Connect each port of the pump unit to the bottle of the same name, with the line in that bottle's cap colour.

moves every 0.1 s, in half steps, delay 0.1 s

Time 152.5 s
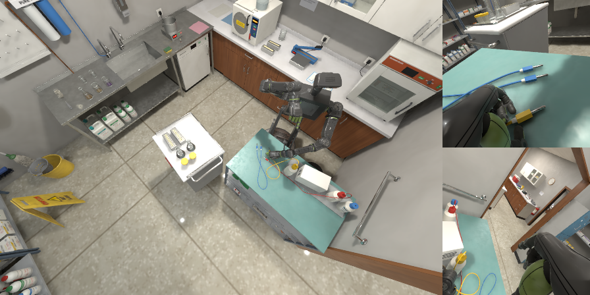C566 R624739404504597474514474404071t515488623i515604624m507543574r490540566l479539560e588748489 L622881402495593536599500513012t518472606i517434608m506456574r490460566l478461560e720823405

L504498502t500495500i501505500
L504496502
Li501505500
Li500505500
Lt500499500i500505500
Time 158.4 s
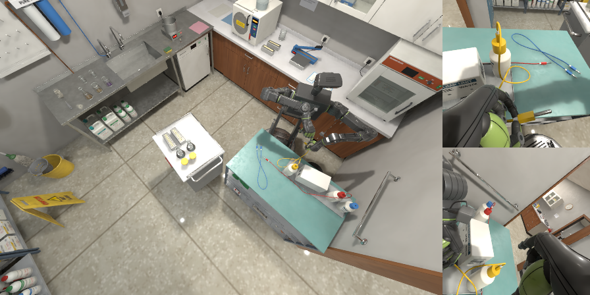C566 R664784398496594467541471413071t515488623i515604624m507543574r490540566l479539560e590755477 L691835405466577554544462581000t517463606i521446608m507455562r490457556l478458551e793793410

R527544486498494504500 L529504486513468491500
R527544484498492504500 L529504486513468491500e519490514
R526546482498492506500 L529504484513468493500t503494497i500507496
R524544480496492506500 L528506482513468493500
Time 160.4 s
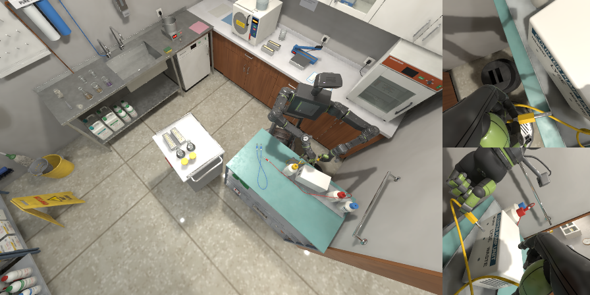C566 R684836367491590457569475432071t515488623i515604624m507543574r490540566l479539560e609781447 L719852379431569524439428532000t516463606i519446608m507455562r490457555l478458550e801794416

R497522492 L511532485506482495500
R497522494 L507542485502494498500e489508491
R494522496 L501546486e491508491
R494520498 L497542490e489508489
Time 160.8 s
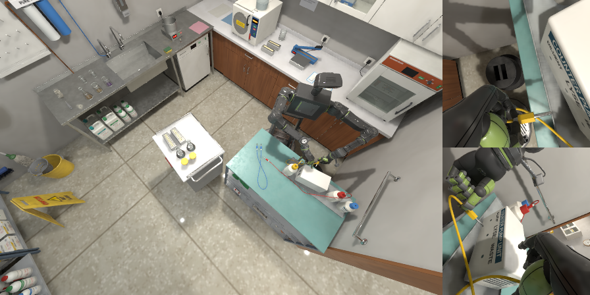C566 R684842365491590457569475432071t515488623i515604624m507543574r490540566l479539560e610785445 L721860375431570519434428521000t516463606i519446608m507455562r490457555l478458550e799796415

R494512500 L496530498e489510493
R496504500 L498516500
R498502502 L498506502
hold
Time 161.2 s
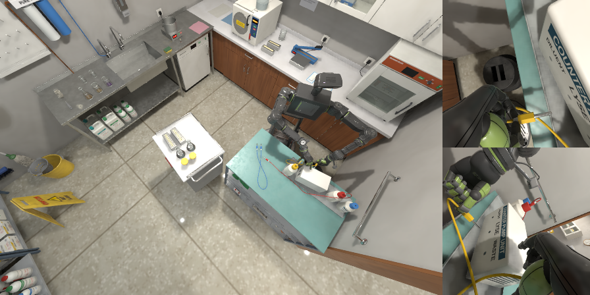C566 R683845364491590457569474432071t515488623i515604624m507543574r490540566l479539560e610788445 L721867374431570519434428522000t516463606i519446608m507455562r490457555l478458550e798797413

hold
L500496502
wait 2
R496496504 L498496504
R496496506 L496496504
R496498506
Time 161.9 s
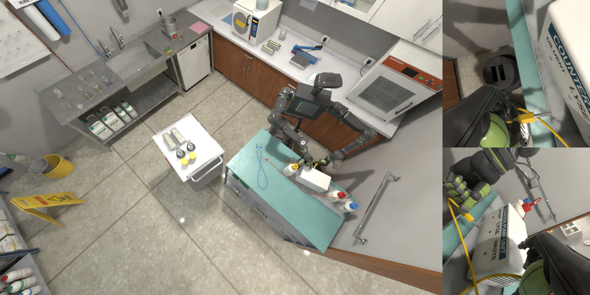C566 R683845364491590457569474432071t515488623i515604624m507543574r490540566l479539560e610788445 L721867374431570519434428521000t516463606i519446608m507455562r490457555l478458550e798798413

hold
hold
hold
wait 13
L498498498500498500500
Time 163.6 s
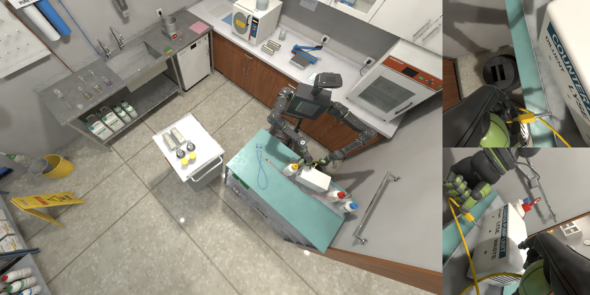C566 R682845364491590457569474432071t515488623i515604624m507543574r490540566l479539560e609788445 L720867374431570519434428521000t516463606i519446608m507455562r490457555l478458550e797798413

L497498494500494500500
L495498490498490502500
L491498485496488502500
L492500481496488502500
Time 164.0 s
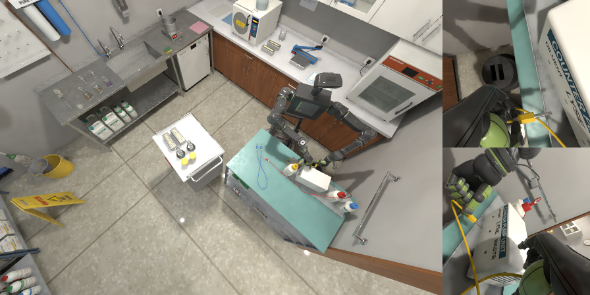C566 R682845364491590457569474432071t515488623i515604624m507543574r490540566l479539560e609788445 L720867371429569515433428518000t516463606i519446608m507455562r490457555l478458550e797798412

L492500481496486502500
L493498487496488502500
L497496494498494502500
L498498498
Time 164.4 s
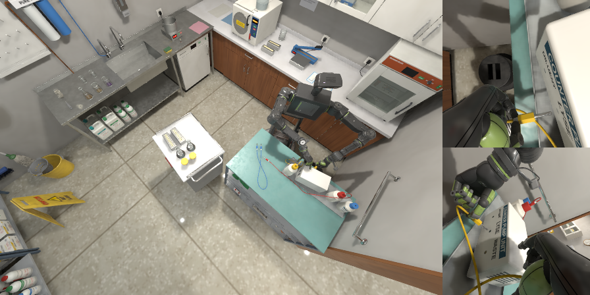C566 R682845364491590457569474432071t515488623i515604624m507543574r490540566l479539560e609788445 L718867367428569507433428514000t516463606i519446608m507455562r490457555l478458550e795798411

L498498500500498500500
hold
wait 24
L498498502
R500500502 L496498500
